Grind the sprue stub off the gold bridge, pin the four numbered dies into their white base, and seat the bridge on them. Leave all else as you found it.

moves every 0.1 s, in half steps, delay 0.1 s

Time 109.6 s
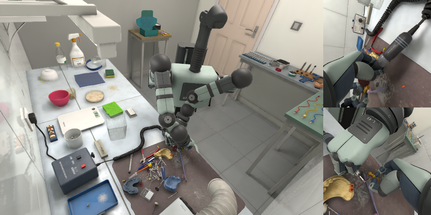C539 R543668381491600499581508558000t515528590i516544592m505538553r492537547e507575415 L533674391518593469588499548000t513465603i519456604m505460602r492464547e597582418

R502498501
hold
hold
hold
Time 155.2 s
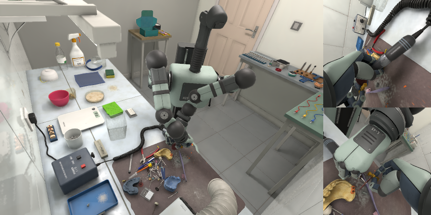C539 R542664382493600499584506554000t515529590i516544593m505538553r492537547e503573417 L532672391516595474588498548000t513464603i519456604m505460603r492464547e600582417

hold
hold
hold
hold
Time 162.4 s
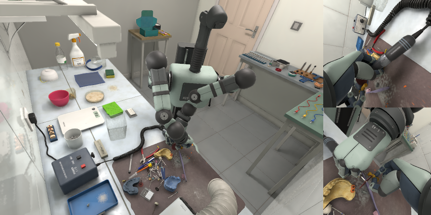C539 R542664381493600499584506554000t515529590i516544592m505538553r492537547e503573417 L532672391516595474588498548000t513464603i519456604m505460603r492464547e600582417

hold
hold
hold
hold
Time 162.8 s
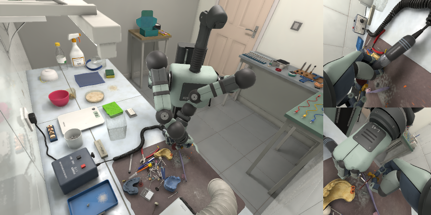C539 R542665382493600499584506554000t515529590i516544592m505538553r492537547e503573417 L532672391516595474588498548000t513464603i519456604m505460603r492464547e600582417

hold
hold
hold
hold
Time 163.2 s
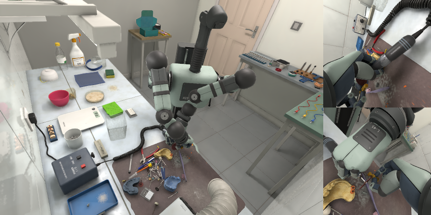C539 R542665382493600499584506554000t515529590i516544592m505538553r492537547e503573417 L532672391516595474588498548000t513464603i519456604m505460603r492464547e600582417

hold
hold
hold
hold
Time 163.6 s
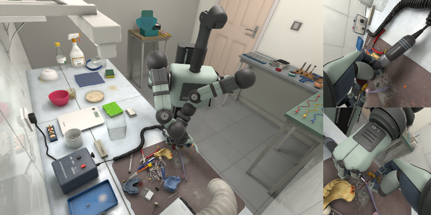C539 R542665382493600499584506554000t515529590i516544592m505538553r492537547e503573417 L532672391516595474588498548000t513464603i519456604m505460603r492464547e600582417

hold
hold
hold
hold
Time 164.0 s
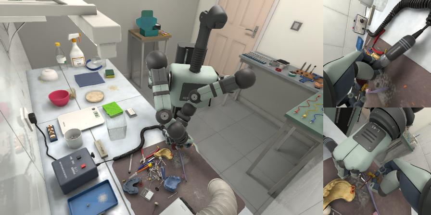C539 R542665382493600499584506554000t515529590i516544592m505538553r492537547e503573417 L532672391516595474588498548000t513464603i519456604m505460603r492464547e600582417

hold
hold
hold
hold
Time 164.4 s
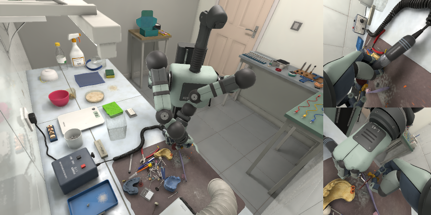C539 R542665382493600499584506554000t515529590i516544592m505538553r492537547e503573417 L532672391516595474588498548000t513464603i519456604m505460603r492464547e600582417

hold
hold
hold
hold
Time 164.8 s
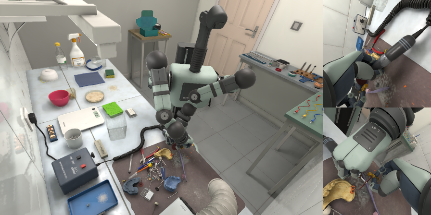C539 R542665382493600499584506554000t515529590i516544592m505538553r492537547e503573417 L532672391516595474588498548000t513464603i519456604m505460603r492464547e600582417

hold
hold
hold
hold
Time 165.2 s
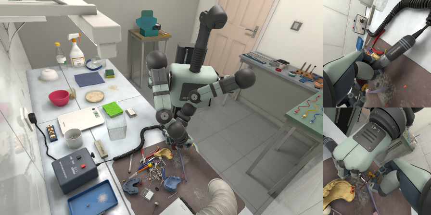C539 R542665382493600499584506554000t515529590i516544592m505538553r492537547e503573417 L532672391516595474588498548000t513464603i519456604m505460603r492464547e600582417

hold
R501496503
R499496504
hold
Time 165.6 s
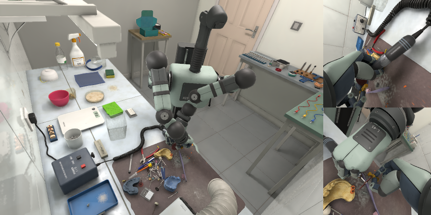C539 R542664382493600499584506554000t515529590i516544592m505538553r492537547e503573417 L532672391516595474588498548000t513464603i519456604m505460603r492464547e600582417

hold
hold
hold
hold
